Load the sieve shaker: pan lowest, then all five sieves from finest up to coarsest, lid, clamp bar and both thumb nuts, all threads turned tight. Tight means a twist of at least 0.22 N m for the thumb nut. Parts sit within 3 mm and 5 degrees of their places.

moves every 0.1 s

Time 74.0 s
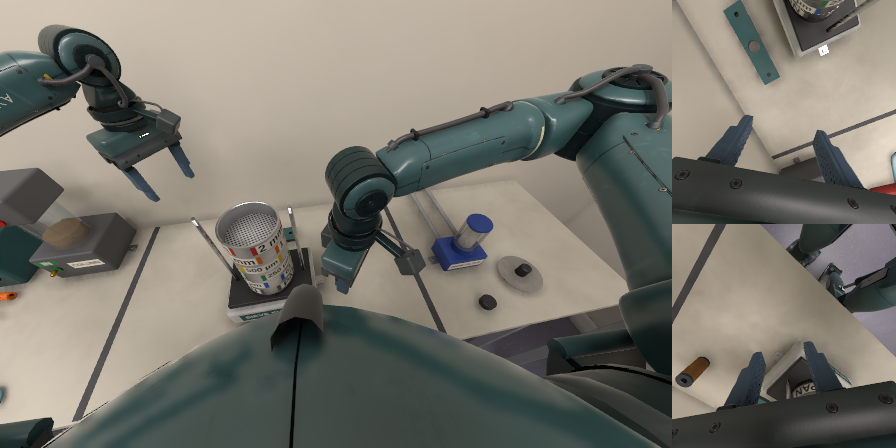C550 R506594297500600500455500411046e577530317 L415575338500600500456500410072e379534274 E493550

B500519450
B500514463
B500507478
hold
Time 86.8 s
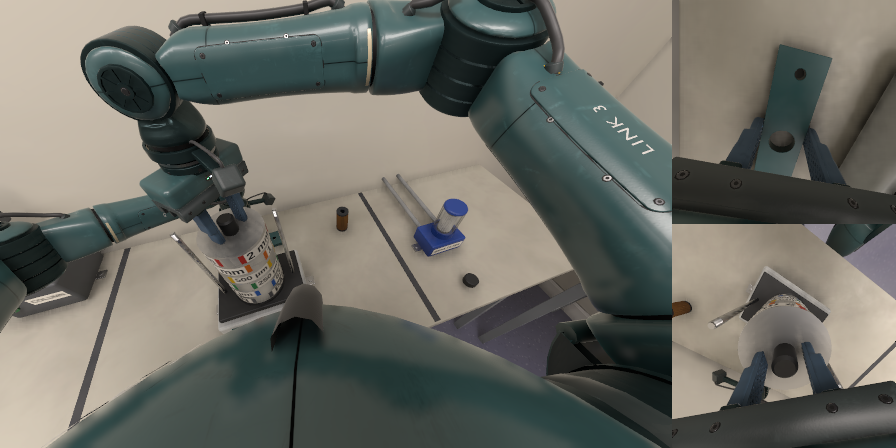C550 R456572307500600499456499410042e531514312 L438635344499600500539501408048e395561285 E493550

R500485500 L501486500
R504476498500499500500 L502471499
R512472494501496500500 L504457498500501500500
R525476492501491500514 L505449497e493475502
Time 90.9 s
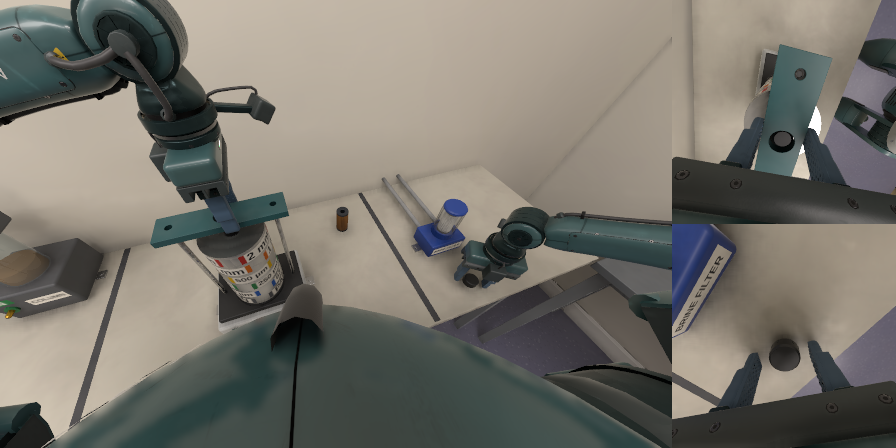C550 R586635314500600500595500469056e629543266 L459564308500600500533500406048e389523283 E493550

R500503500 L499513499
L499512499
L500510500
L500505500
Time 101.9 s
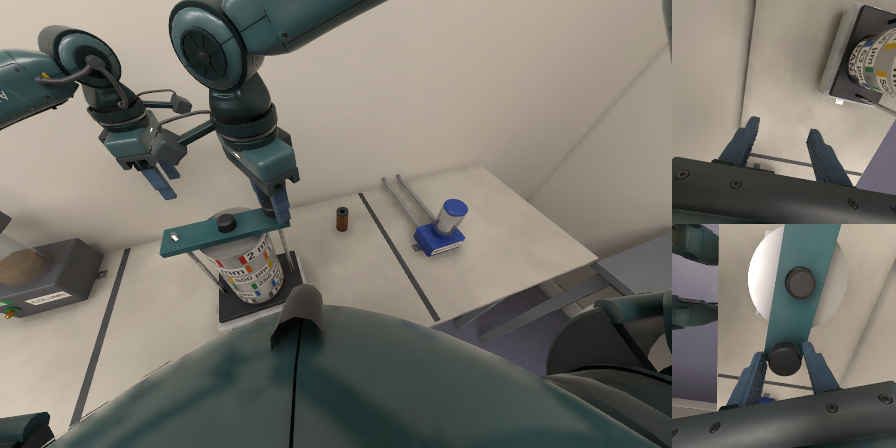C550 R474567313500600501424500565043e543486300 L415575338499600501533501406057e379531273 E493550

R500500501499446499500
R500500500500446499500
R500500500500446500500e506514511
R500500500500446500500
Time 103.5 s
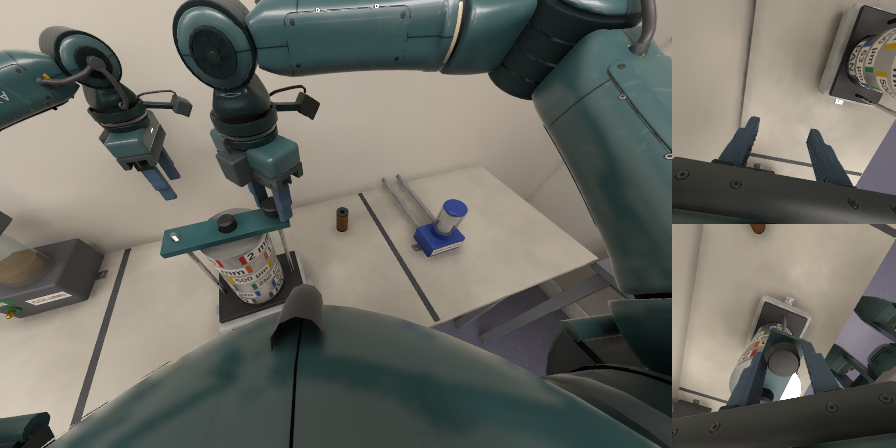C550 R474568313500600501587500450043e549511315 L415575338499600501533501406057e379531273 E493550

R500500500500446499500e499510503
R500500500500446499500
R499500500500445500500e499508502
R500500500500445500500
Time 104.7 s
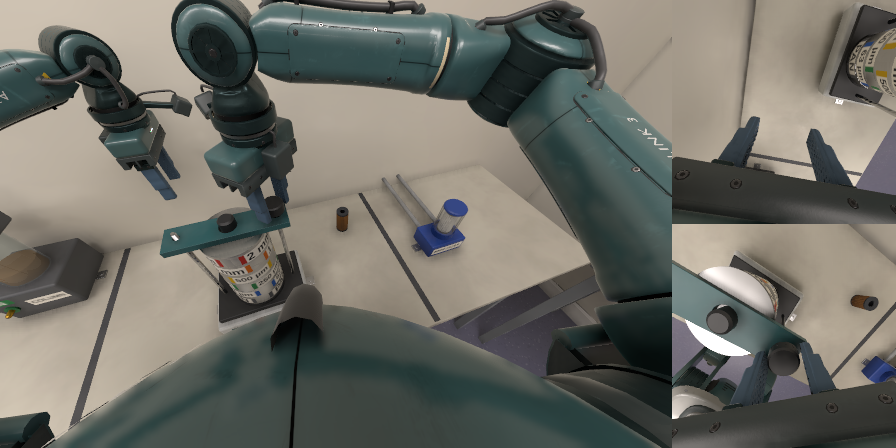C550 R474567313500600501544499590036e548519318 L415575338499600501533501406057e379531273 E493550

R500500500500500500493
hold
R500500500500501500493
hold
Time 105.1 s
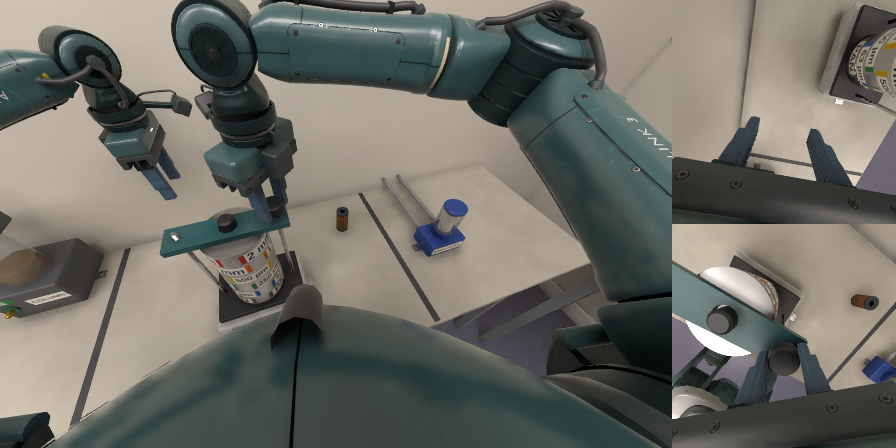C550 R474567313500600501545499589033e548519318 L415575338499600501533501406057e379531273 E493550

R500500500500504500500
R500500500500523500500e501495499
R500500500500543501500
R500500500500552501500e501492498
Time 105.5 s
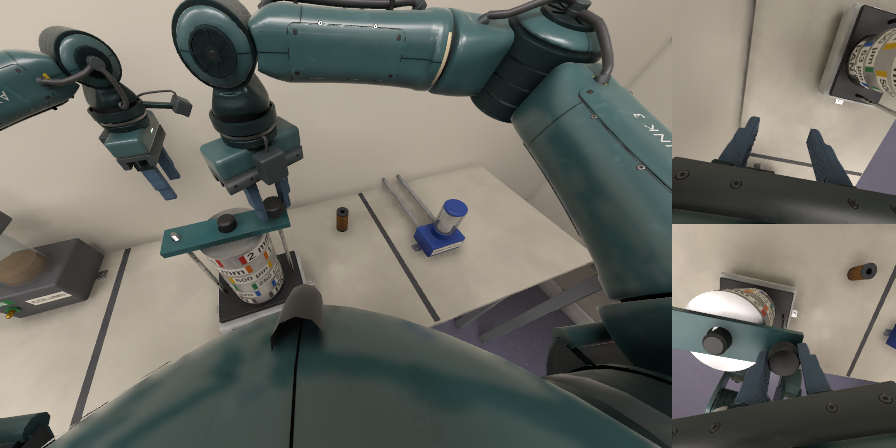C550 R474567313500600501579499561033e548518317 L415575338499600501533501406057e379531273 E493550

R500500500500554501500
R500501500500554501500e501490497
R500501500500554501500
R500501500500554501500
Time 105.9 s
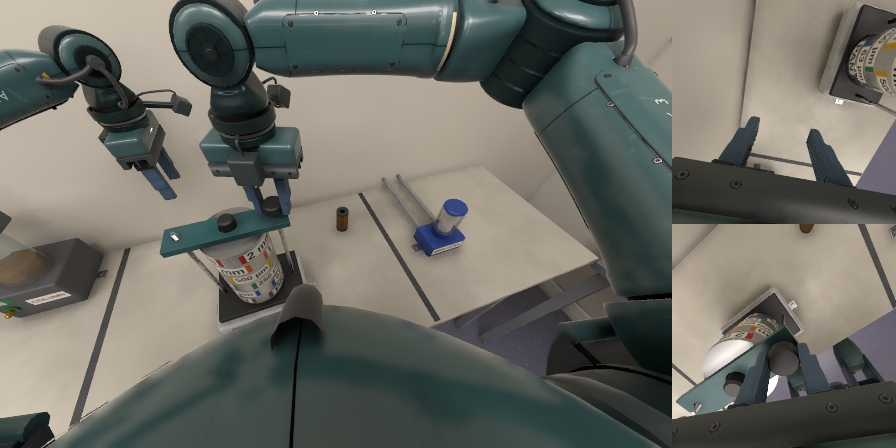C550 R474567313501600500599499483033e548513316 L415575338499600501533501406057e379531274 E493550

R500501500500554502500e502490497
R500501500501555502500
R500501500501555501500
R500501500501554501500e501487495
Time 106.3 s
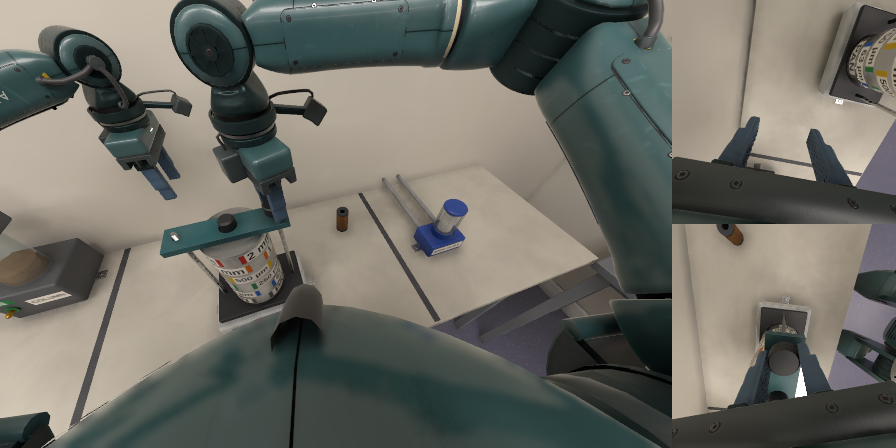C550 R474567313501600500554499416033e548510315 L415575338499600501533501406057e379531273 E493550

R500501500501554501500
R500501501501554501500
R500501501502554501500e500487494
R500501501502554501500
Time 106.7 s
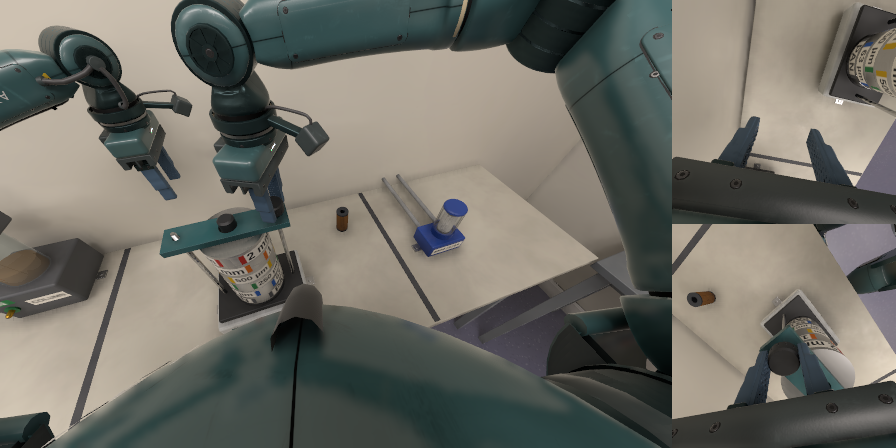C550 R474567313500600499475500403033e548504313 L415575338499600501533501406057e379531274 E493550

R500501501501554500500e498485492
R500501501501554500500
R500501501501554500500
R500501501501555500500e496485491
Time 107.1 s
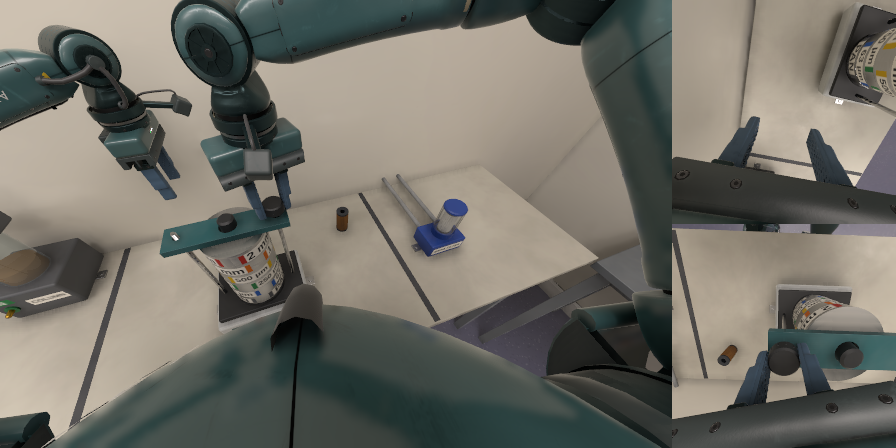C550 R474567313500600500412500453033e548498309 L415575338499600501533501406057e379531274 E493550

R500501501501555500500
R501501501501554500500e495483488
R501501501501554500500
R501501501501554500500
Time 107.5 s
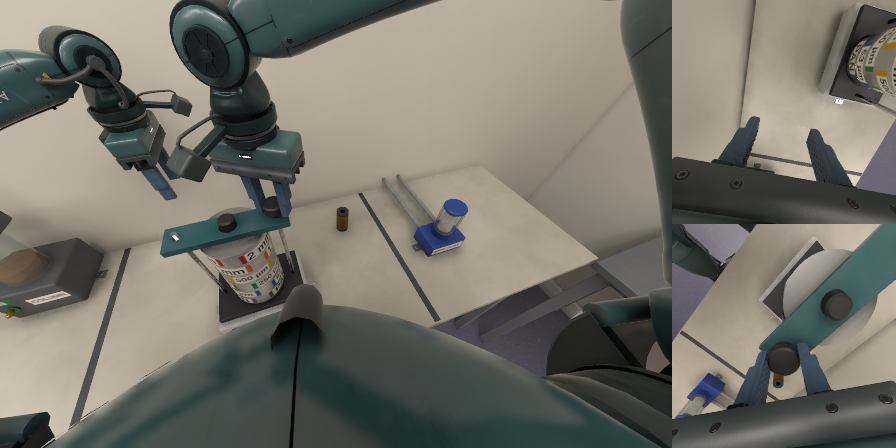C550 R474567313500600500406500534033e546491305 L415575338499600501533501406057e379531274 E493550

R500501501500554501500e493484486
R500501501501554501500
R501501501501554501500
R501501501501554501500e491484483
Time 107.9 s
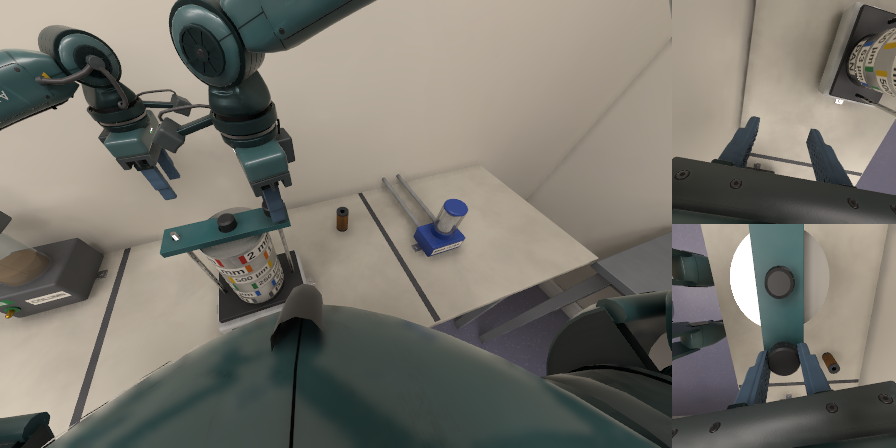C550 R474567313500600499461501592033e542485299 L415575338499600501533501406057e379531274 E493550

R501501501501551500500
R501501501501531500500
R501501501501511500500
hold
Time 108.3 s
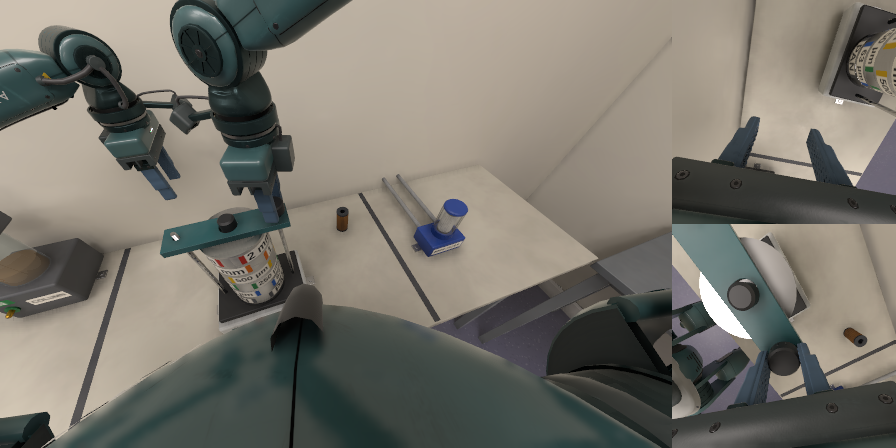C550 R474567313500600499500501600033e540481294 L415575338499600501533501406057e379531274 E493550

hold
R501501501501499500510
hold
hold
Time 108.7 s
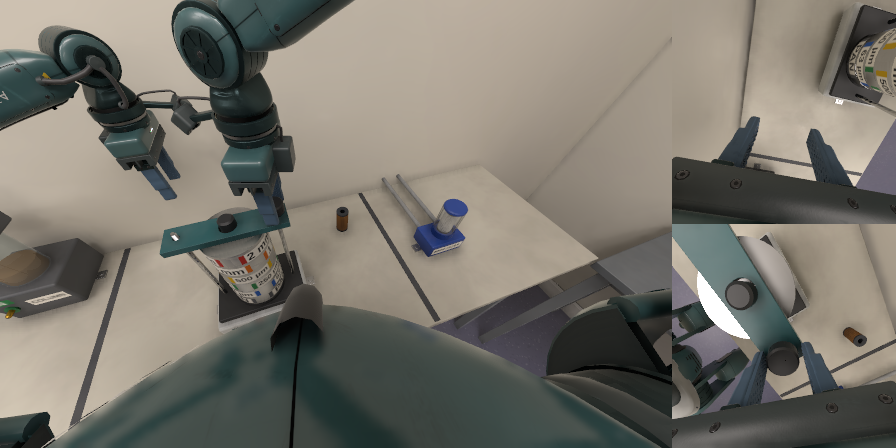C550 R474568313500600500499500600043e540481294 L415575338499600501533501406057e379531273 E493550

hold
R499499500501495500500
R499500500500476499500
R500500499500456499500e507511513
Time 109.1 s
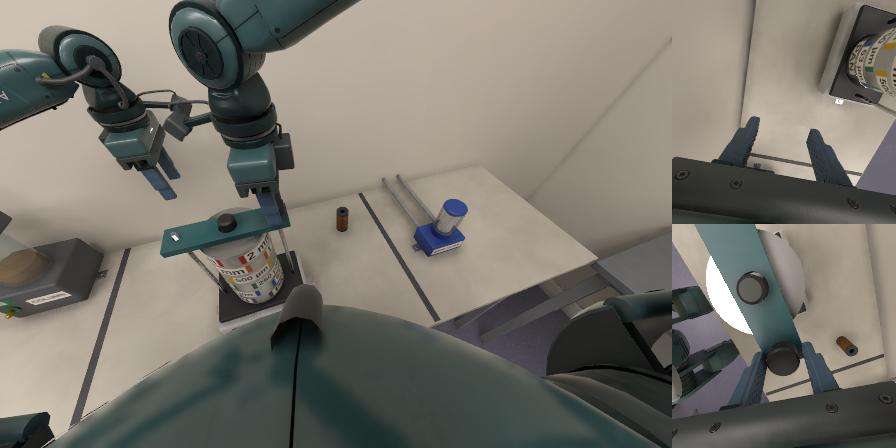C550 R474568313500600500474500597043e540482296 L415575338499600501533501406057e379531274 E493550

R500500500500448500500
R500500500500446500500e509515515
R500500500499446499500
R500500500500446499500e506515514
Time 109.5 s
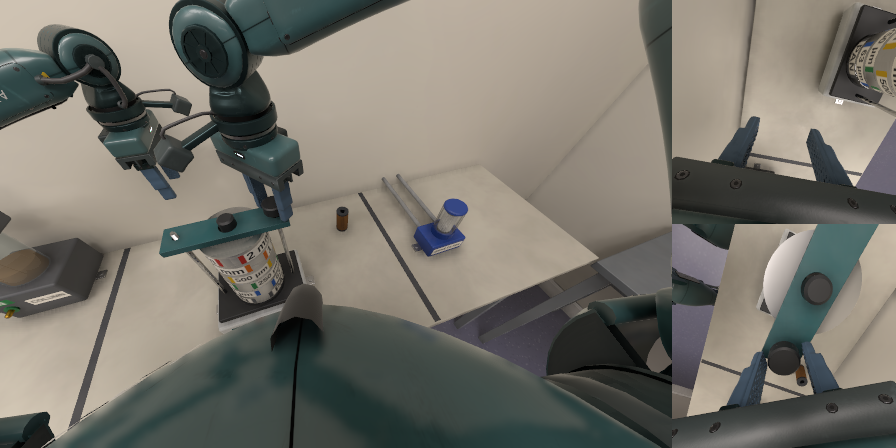C550 R474567313500600500412500547043e544489302 L415575338499600501533501406057e379531273 E493550

R500500500500446500500
R500500499500445499500e505515512
R500500500500445499500
R499500500500446499500e504514509
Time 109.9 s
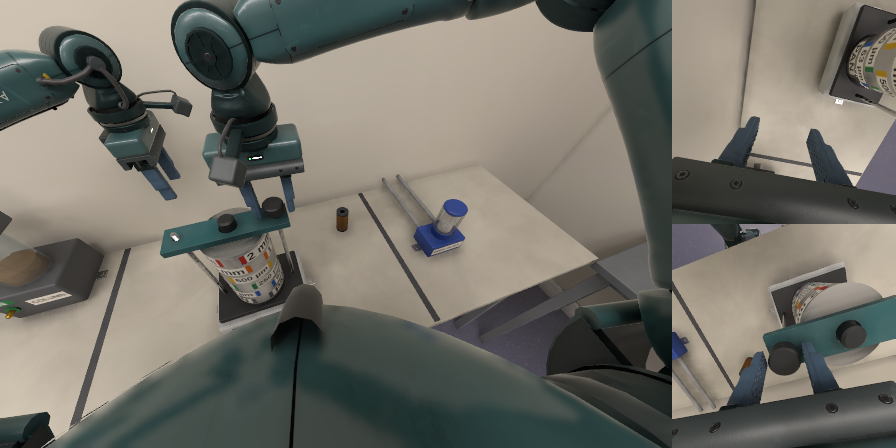C550 R474568313500600501406500465043e547496308 L415575338499600501533501406057e379531273 E493550

R500500500499446499500
R500500500499446499500e502514508
R500500500500446500500
R500500500500446500500e502512506
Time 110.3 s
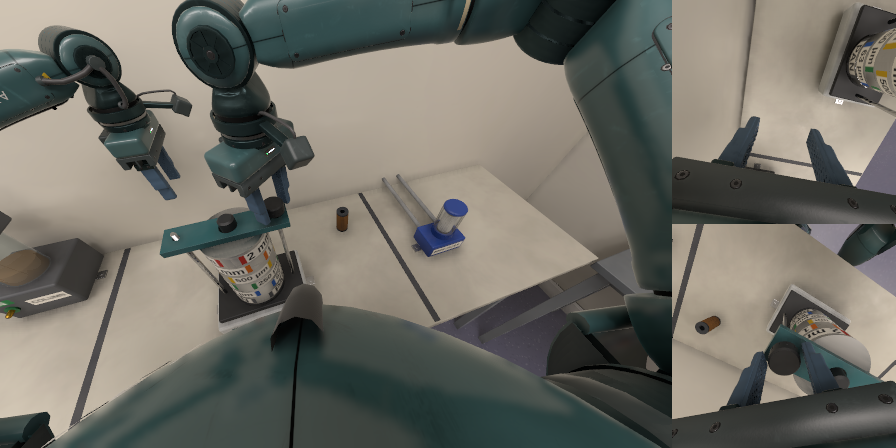C550 R474567313500600500462500407043e548502312 L415575338499600501533501406057e379531273 E493550

R500500500500446499500
R500500500500446499500
R500500500500446499500e501511505
R500500500500445500500
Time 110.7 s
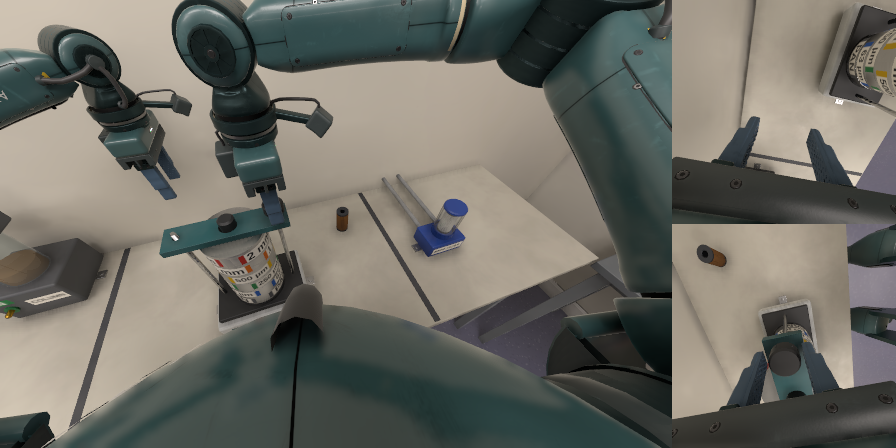C550 R474567313500600500543500410043e549508314 L415575338499600501533501406057e379531273 E493550

R499500499500445500500e500510504
R500501500500446499500
R500500500500446499500
R500500500500446499500e500509503
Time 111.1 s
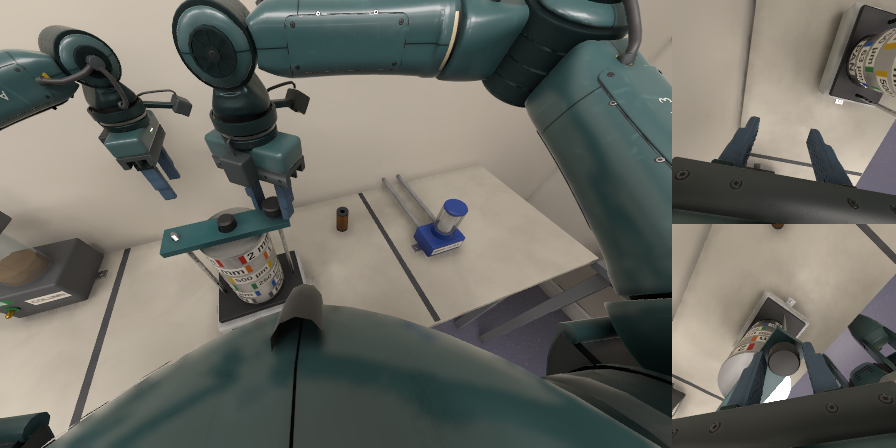C550 R474567313500600500596500471043e549513316 L415575338499600501533501406057e379531273 E493550

R500500500500446500500
R499500500500445500500e500507502
R500500500500445499500
R500500500500446499500
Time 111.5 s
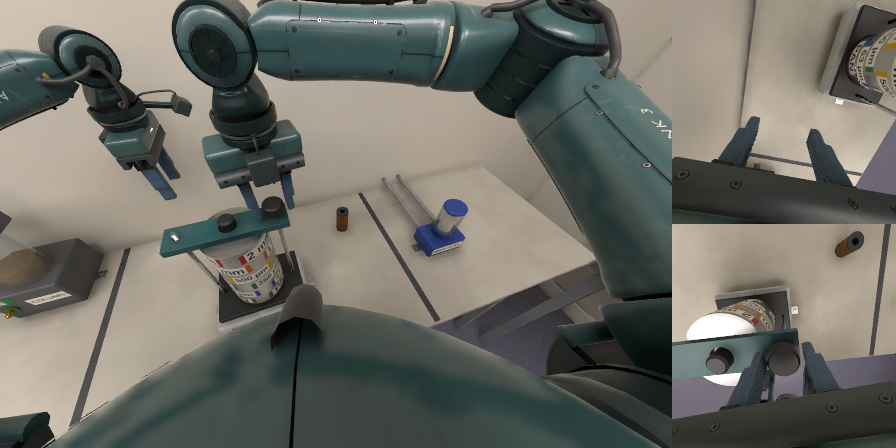C550 R474567313500600500586499551043e548516317 L415575338499600501533501406057e379531273 E493550

R500500500500446500500e500508502
R500501500500449500500
R500500500500469500500
R500500500500489500500
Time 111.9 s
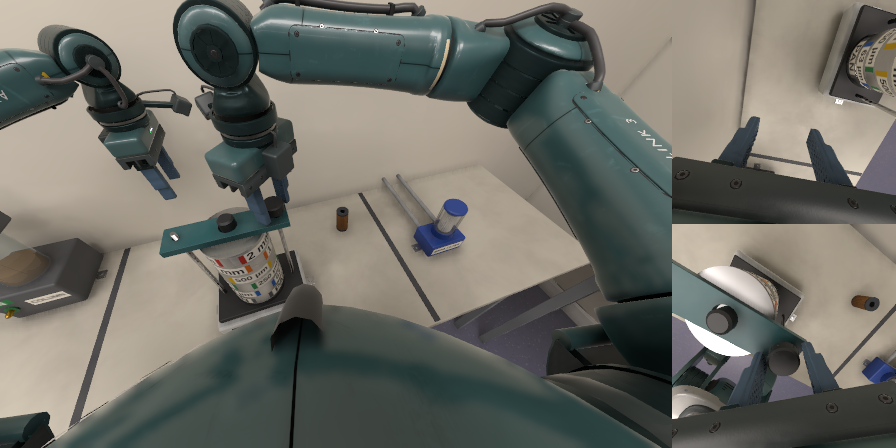C550 R474567313500600500543500590043e548520318 L415575338499600501533501406057e379531273 E493550

R500500500
R500500500500500500493
hold
R500500500500501500493
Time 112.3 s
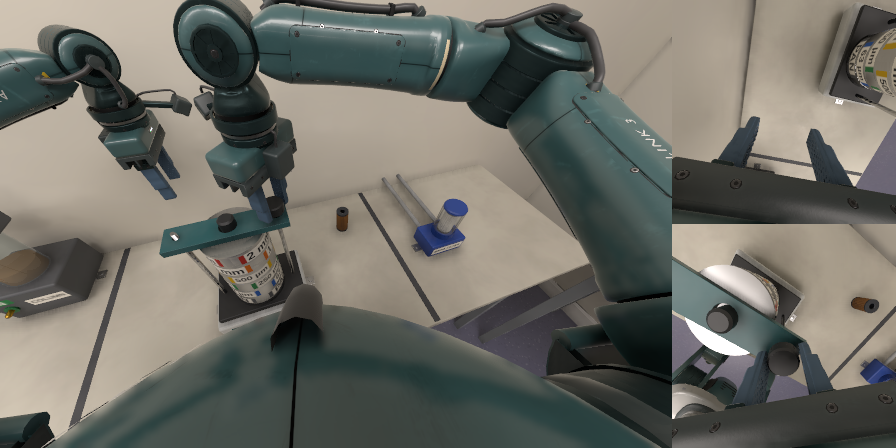C550 R474567313500600500542500591034e548520318 L415575338499600501533501406057e379531273 E493550

hold
R500500500500500500493
hold
R500500500500504500500
R500500500500523500500
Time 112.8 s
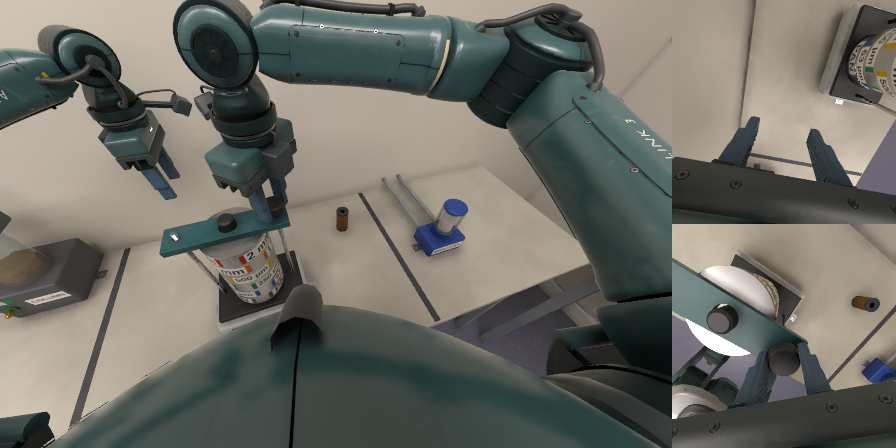C550 R474567313500600500545500589033e548520318 L415575338499600501533501406057e379531273 E493550

R500500500500544500500e500491498
R500500500500552500500
R500500500500554501500
R500500500500555501500e501490497
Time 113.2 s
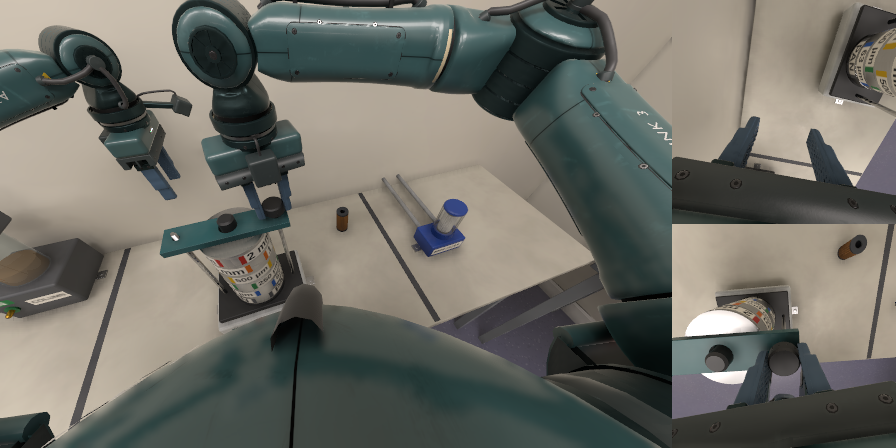C550 R474568313500600500593500536033e548517317 L415575338499600501533501406057e379531273 E493550

R500500500500554501500
R500500500500554501500
R500500500500554501500e501490497
R500500500501554501500
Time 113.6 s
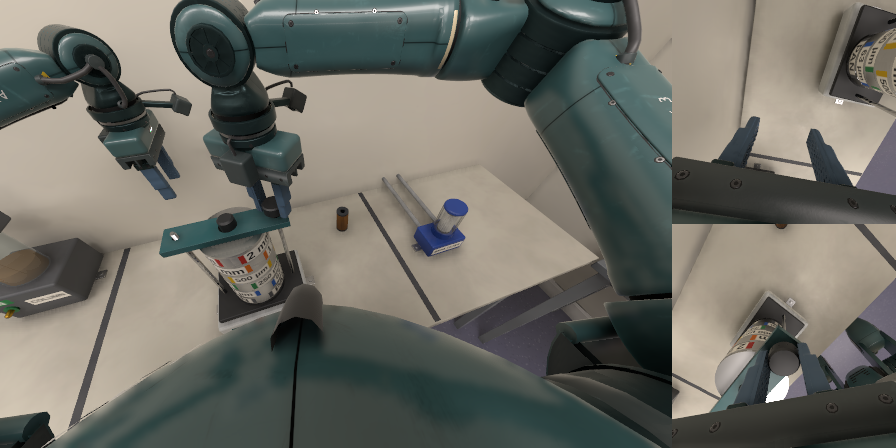C550 R474567313501600500590499456033e548512316 L415575338499600501533501406057e379531273 E493550

R500500500501555501500e501488496
R500500500501555501500
R500500500501554501500
R500500500501554501500e501487495
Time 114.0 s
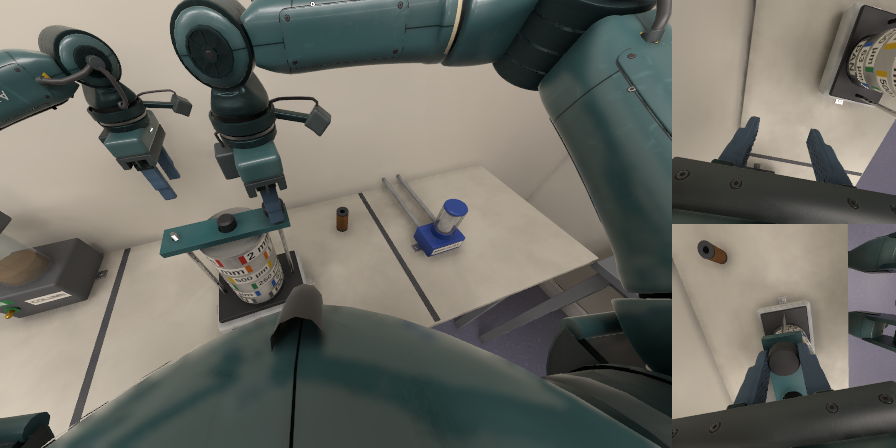C550 R474568313501600499528499404033e548508314 L415575338499600501533501406057e379531273 E493550

R500500500501554501500
R500500501502554501500e500486493
R500500501502555501500
R500500501501555501500e498485492
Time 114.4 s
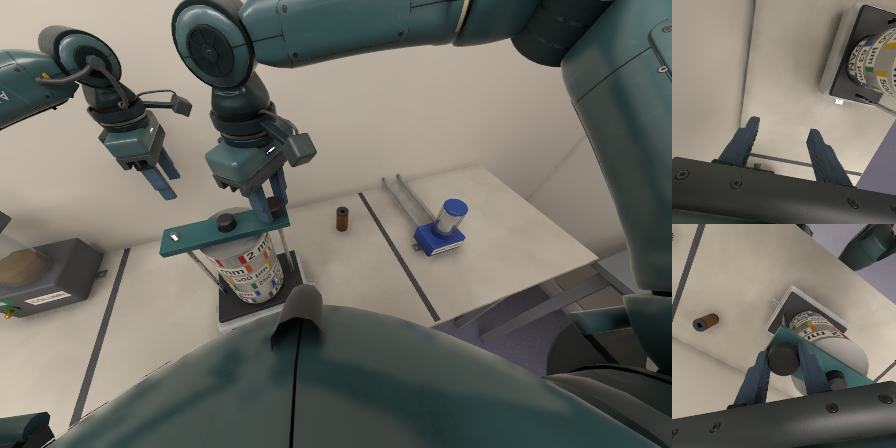C550 R474567313500600499448500415033e548502312 L415575338499600501533501406057e379531274 E493550

R500501501501554500500
R500501501501554500500
R500501501501554500500e496484490
R500501501501554500500
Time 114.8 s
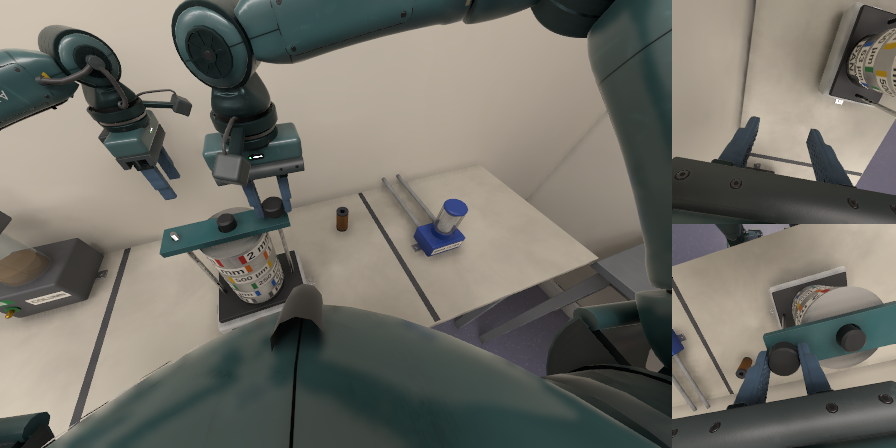C550 R474568313500600500402500481033e547496308 L415575338499600501533501406057e379531274 E493550

R500501501501555500500
R501501501501555500500e494483487
R501501501501554500500
R501501501501554500500e493483485
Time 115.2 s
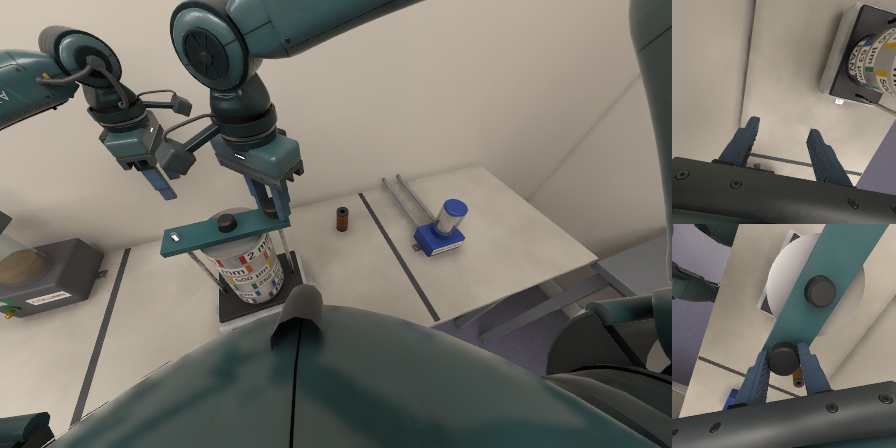C550 R474568313500600500420500560033e544489303 L415575338499600501533501406057e379531274 E493550

R501501501501554501500
R501501501501554501500e491484483
R501501501501551501500
R501501501501532500500
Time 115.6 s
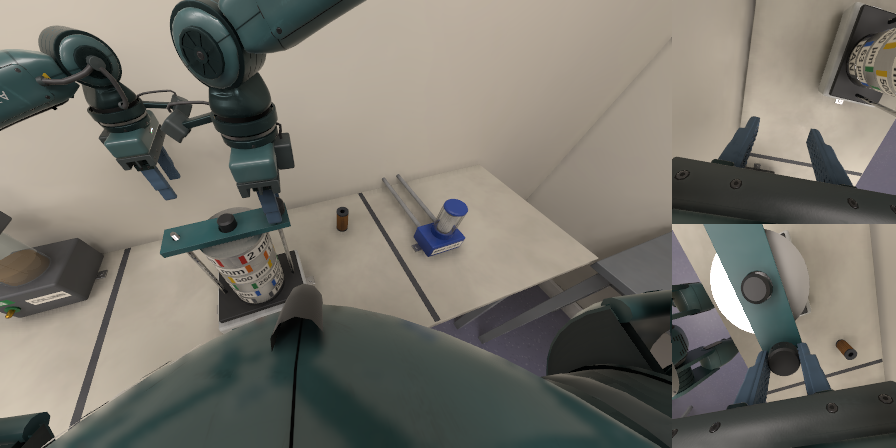C550 R474568313500600499488501599033e541483296 L415575338499600501533501406057e379531274 E493550

hold
R501501501501501500500
hold
R501501501501499500510
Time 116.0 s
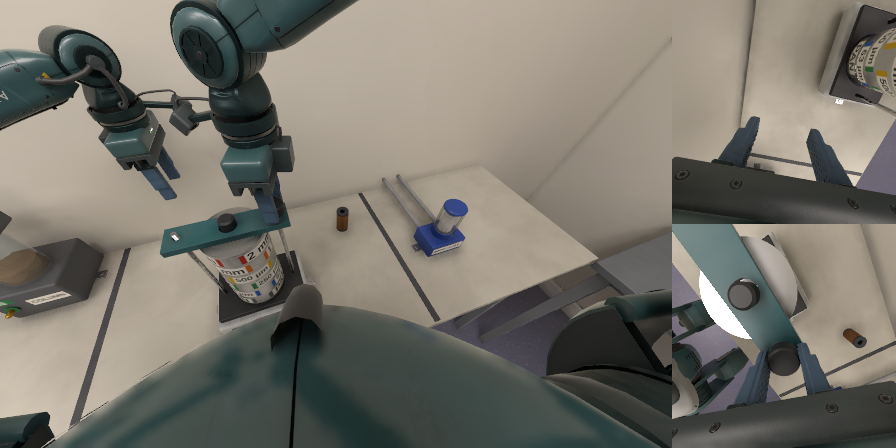C550 R474568313500600499498501600033e540482295 L415575338499600501533501406057e379531274 E493550

hold
hold
hold
R499499500501496500500
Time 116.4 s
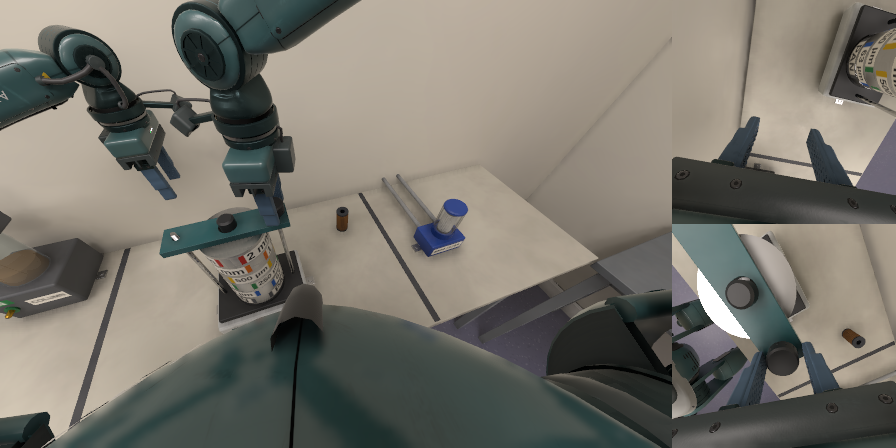C550 R474568313500600500497500600043e540482295 L415575338499600501533501406057e379531273 E493550

R500499500500477500500
R500500499500456499500e508511513
R500501500500447499500
R500500500500446499500e508515515
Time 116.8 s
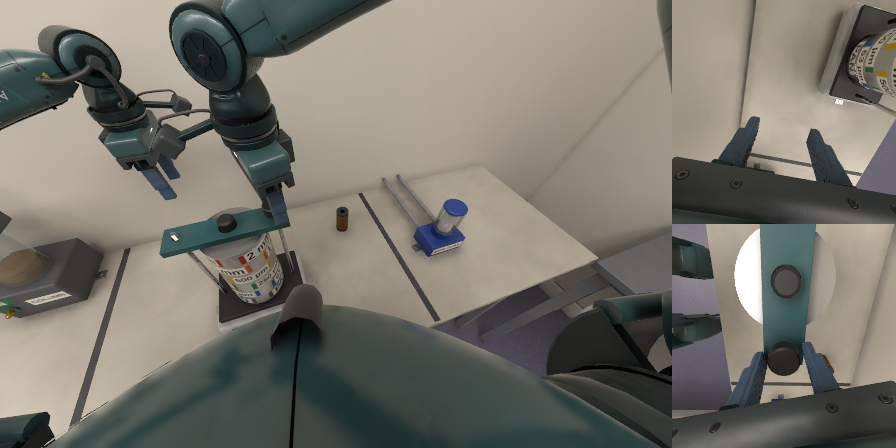C550 R474568313500600501436500577043e543486300 L415575338499600501533501406057e379531273 E493550

R500500500499446500500
R500500500499446499500e506515513
R500500500500446499500
R500500500500446499500e505514510
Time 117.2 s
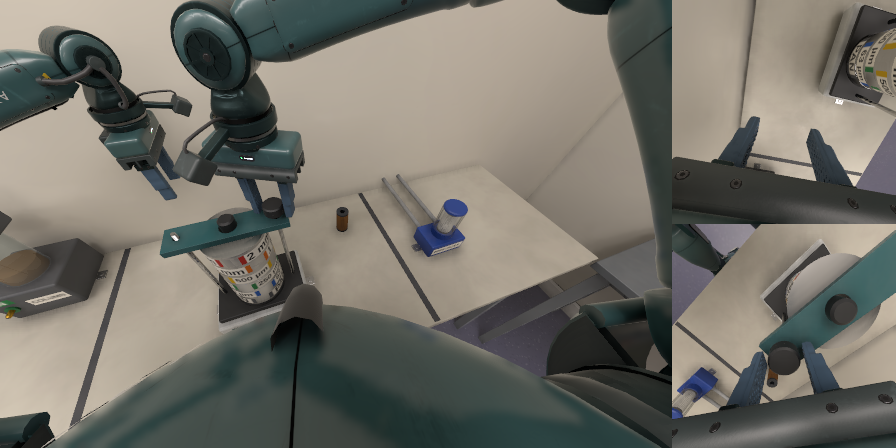C550 R474568313500600500400500505043e546493306 L415575338499600501533501406057e379531273 E493550

R500501500500446499500
R500500500500446500500e504514509
R500500500499446500500
R500500500500445499500
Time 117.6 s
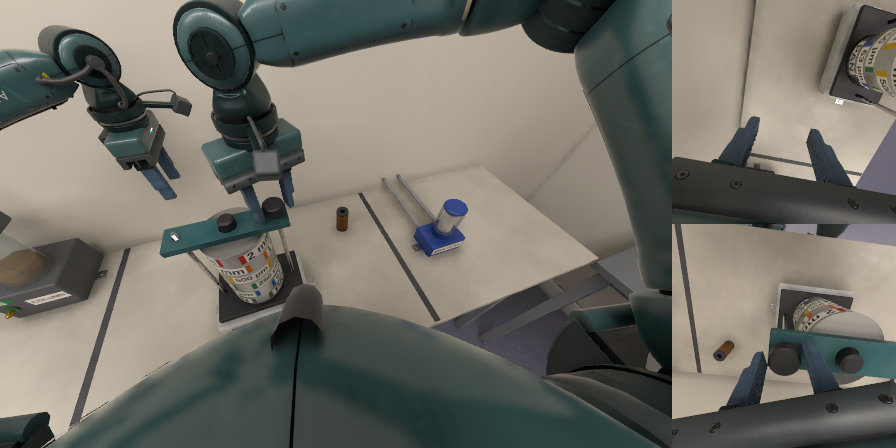C550 R474568313500600500429500430043e548500310 L415575338499600501533501406057e379531273 E493550

R500500500500445499500e501513507
R500500500500446499500
R499500500500446500500e501511505
R500500500500446499500
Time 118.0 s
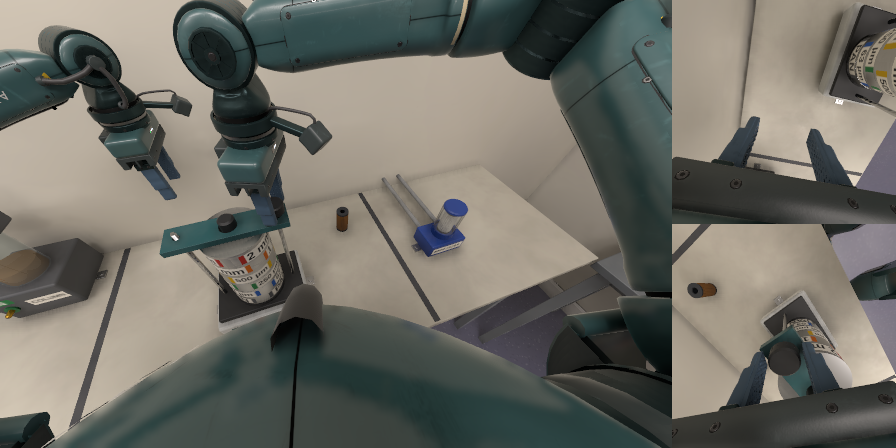C550 R474568313500600500504500400043e549506313 L415575338499600501533501406057e379531273 E493550

R500500500500446499500
R500500500500446499500e500512505
R500500500500445499500
R500500499500445500500e500509503
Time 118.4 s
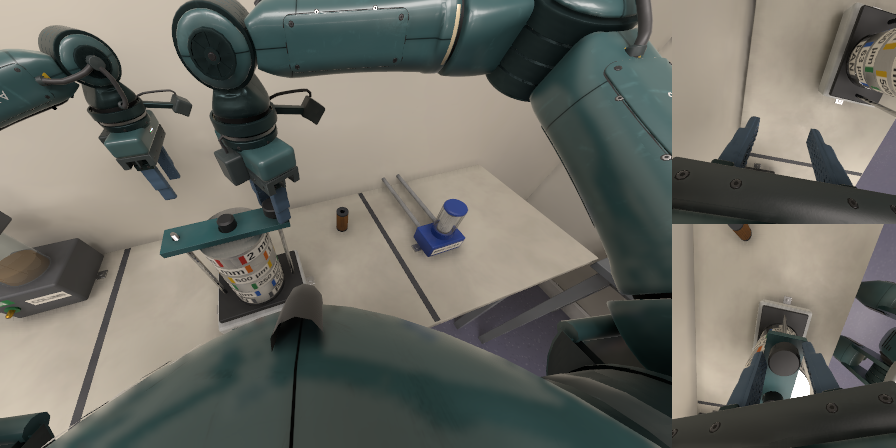C550 R474568313500600501577500436043e549511316 L415575338499600501533501406057e379531273 E493550

R500501500500446500500
R500500500500446499500e500509503
R500500500500446499500
R499500500500445499500e499508502
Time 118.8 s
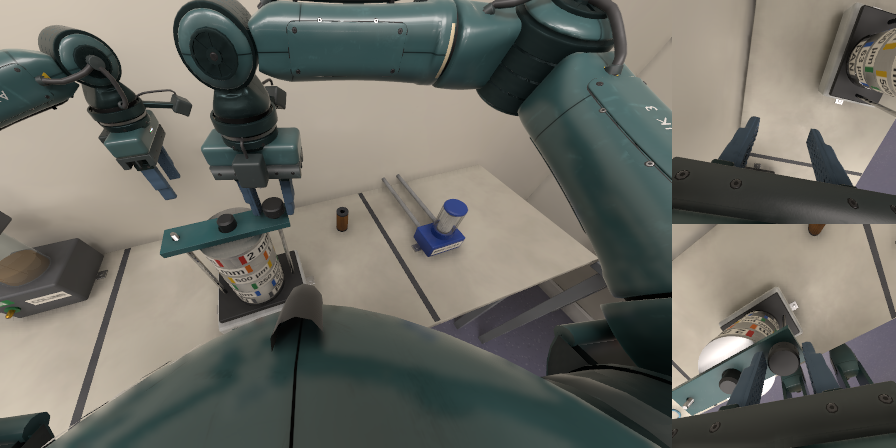C550 R474568313500600500599500513043e549516317 L415575338499600501533501406057e379531274 E493550

R500501500500445499500
R500500500500446500500e500507502
R500500500500446500500
R500500500500449499500
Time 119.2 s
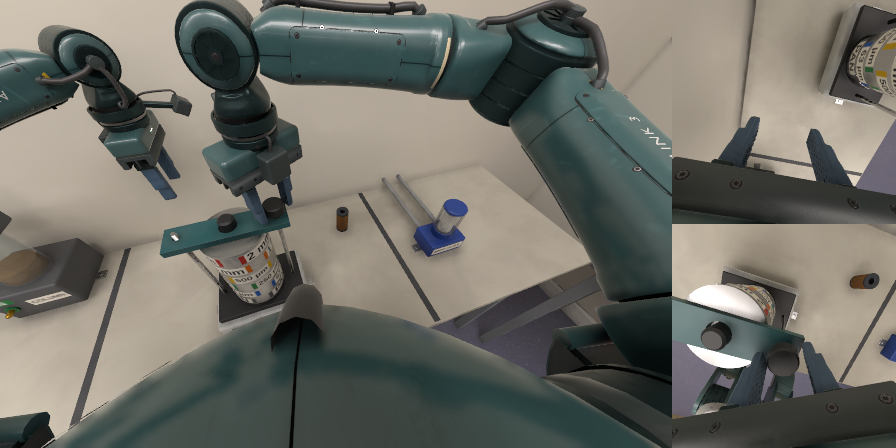C550 R474568313500600501557500582043e548519318 L415575338499600501533501406057e379531274 E493550

R500500499500469499500
R500500500500490500500
hold
R500500500500500500493
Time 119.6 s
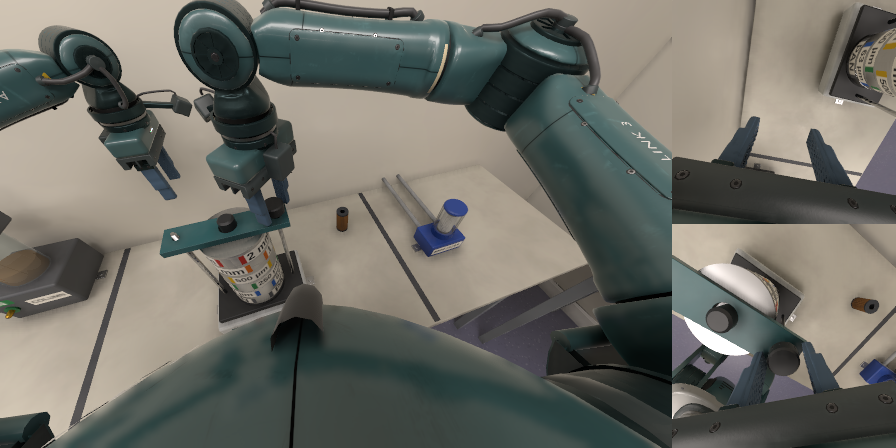C550 R474568313500600501541499591043e548521318 L415575338499600501533501406057e379531273 E493550

hold
R500500500500500500493
hold
R500500500500500500493
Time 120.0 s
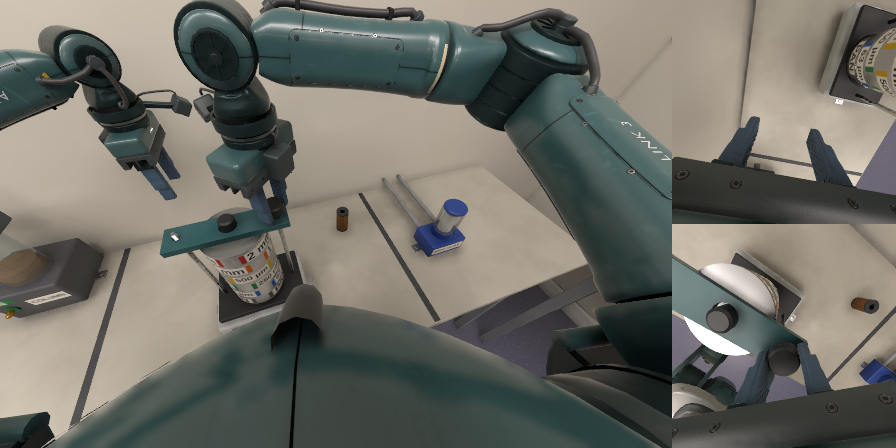C550 R474568313500600501541499591033e548521318 L415575338499600501533501406057e379531273 E493550

hold
R500500500500504500500
R500500500500523500500e502495499
R500500500500543501500
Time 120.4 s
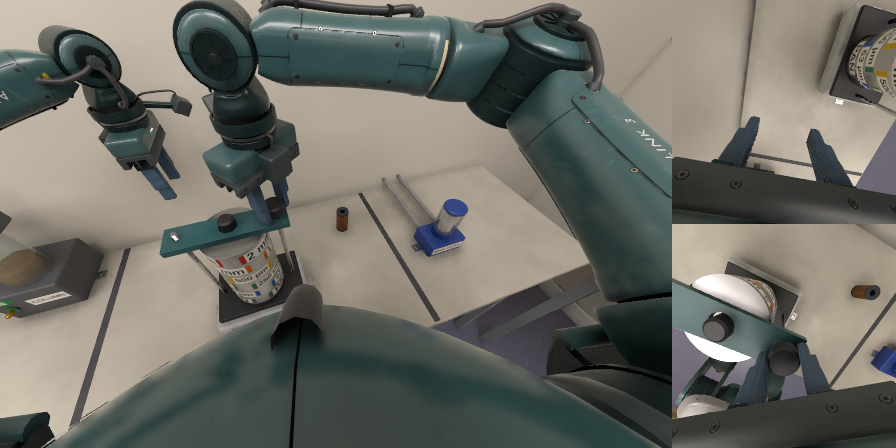C550 R474568313500600501562499578033e548520318 L415575338499600501533501406057e379531273 E493550

R500500500500553501500e501491498
R500500500500554501500
R500500500500554501500e501492498
R500500500500554501500
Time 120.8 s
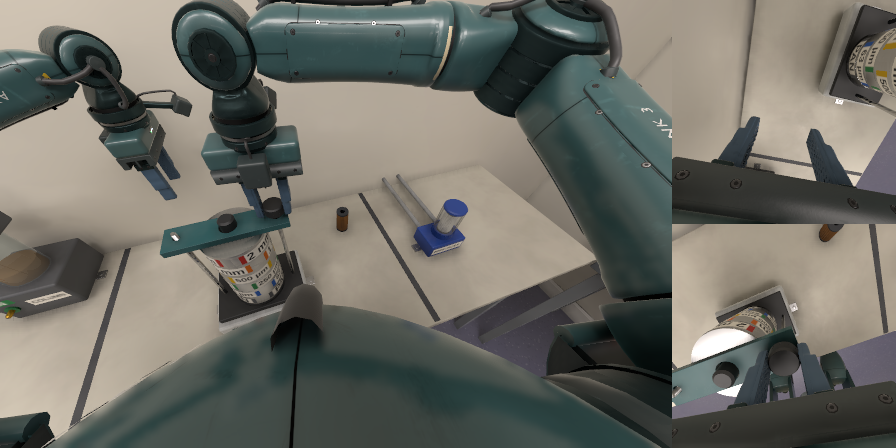C550 R474568313501600500600499508033e548516317 L415575338499600501533501406057e379531273 E493550

R500500500500554501500e502490497
R500500500501555502500
R500500501501555502500
R500500501501554502500e502488496
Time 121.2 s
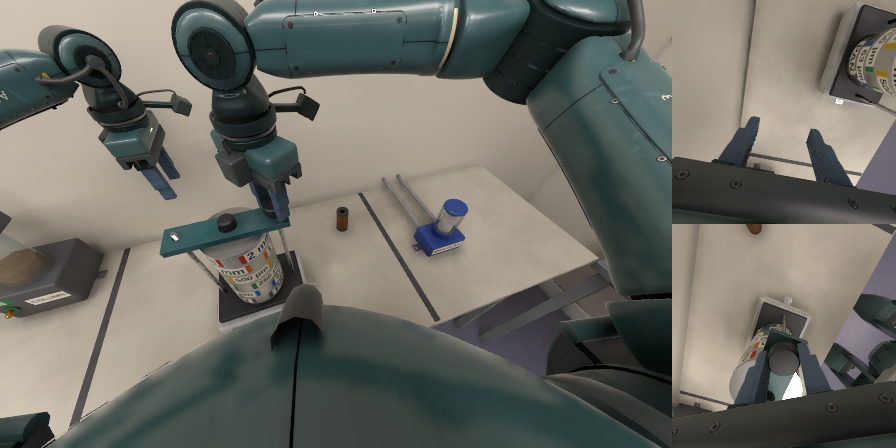C550 R474568313501600500573499431033e548512316 L415575338499600501533501406057e379531273 E493550

R500500501501554501500
R500500501501554501500
R500500501501554501500e501487495
R500500501502555501500
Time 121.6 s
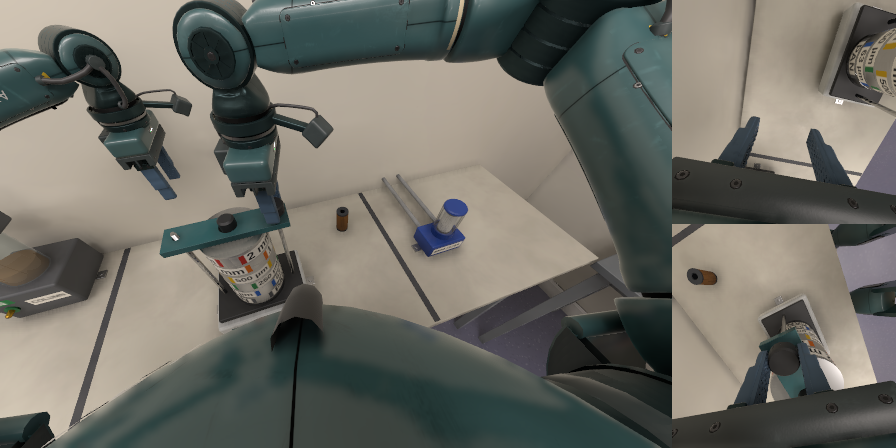C550 R474568313500600499499499400033e548507314 L415575338499600501533501406057e379531274 E493550

R500500501502555501500
R500500501501554500500e499486493
R500500501501554500500
R501500501501555500500e498484492
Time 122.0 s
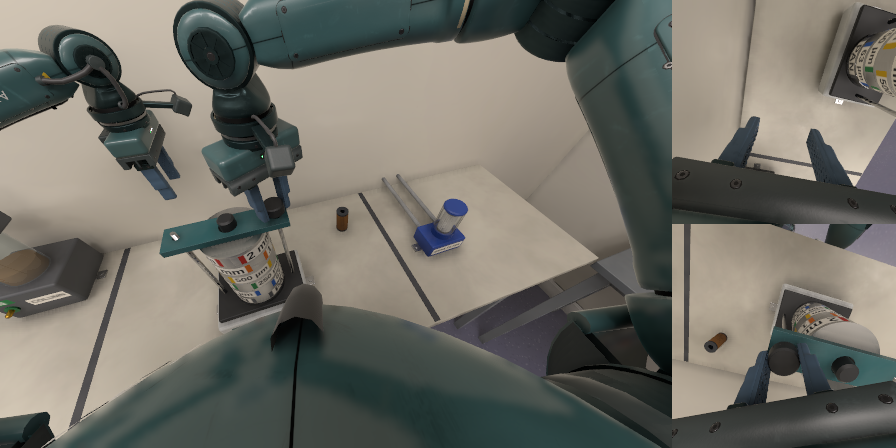C550 R474568313500600500425500434033e548502311 L415575338499600501533501406057e379531274 E493550

R501500500501554500500
R500500500501554500500e496484490
R500500500501554500500
R500500501501554500500
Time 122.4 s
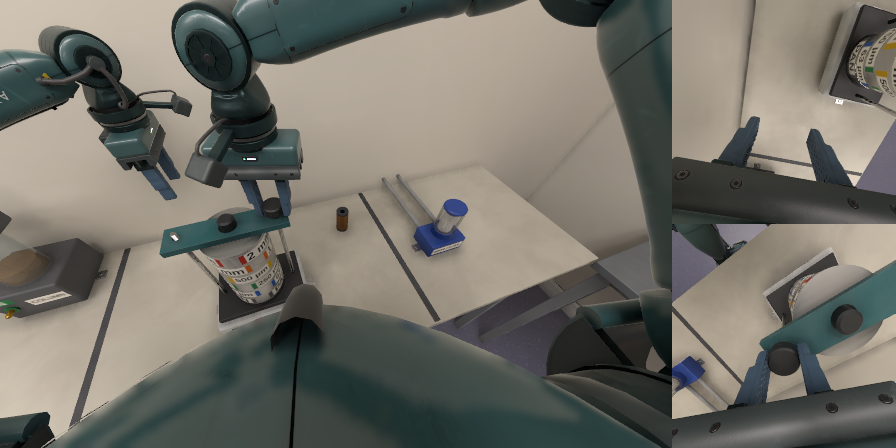C550 R474568313500600500401500510033e546495307 L415575338499600501533501406057e379531274 E493550

R501500501501554500500e495484488
R501500501501555501500
R500500501501555501500e493483486
R500500501501554501500
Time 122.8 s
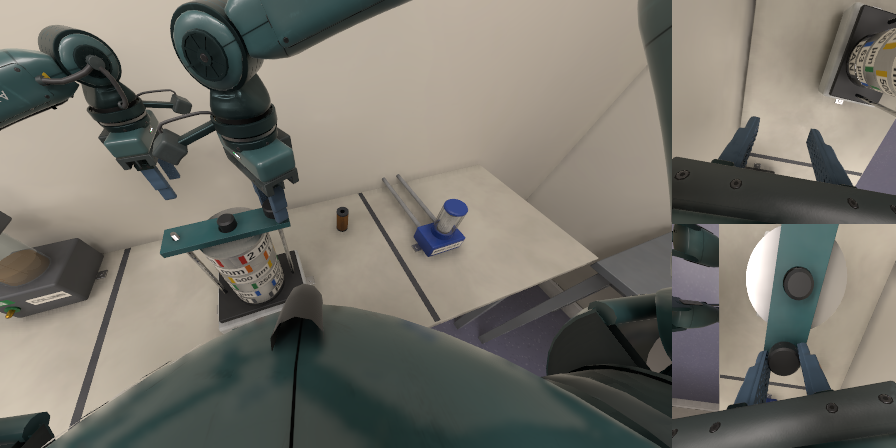C550 R474568313501600500441501581033e544489302 L415575338499600501533501406057e379531274 E493550

R500501501501554501500e492483483
R501500501501551501500
R501500501501531500500
R501500501501510500500
